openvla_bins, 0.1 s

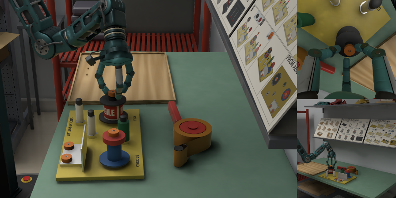R -94 -25 1355, -1 90 44, -23 -43 87, 37, tips 0 -25 153, 26 15 154, -21 12 152. Base. Camera 688, 1 -90 -44

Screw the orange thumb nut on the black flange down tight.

134 128 128 128 128 128 42 128 128 128 127 128 128 128 128 128 128 128 128
